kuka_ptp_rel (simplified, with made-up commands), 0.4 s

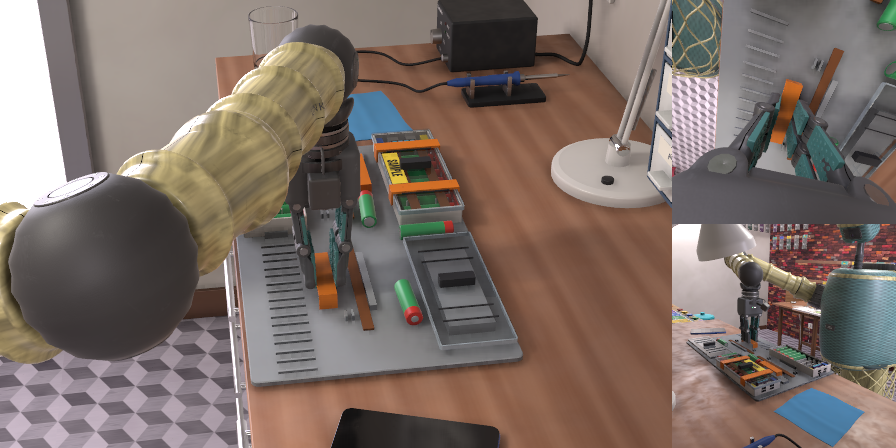R joints 115 28 75 109 -70 -81 -18, 654 13 42, 0 -1 -100, 100 7 0, 19. Torso joints 494. Camera 619 -1033 713, 4 86 -51, 100 -6 -2

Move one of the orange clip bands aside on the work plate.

PTP_REL {A1 -0.03, A2 0.05, A3 -0.06, A4 0.02, A5 -0.04, A6 0.06, A7 -0.05}
GRIP(29.3)
